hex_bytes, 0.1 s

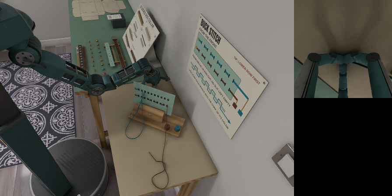R 64 891 873, 0 100 0, -72 0 -70, 0, tips 0 -5 136, 7 4 136, -11 6 136. Base. Camera 889, 3 74 67, 100 -4 0

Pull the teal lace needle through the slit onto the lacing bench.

800800800800800800FFF8007A98318538318467BA82683B800800800
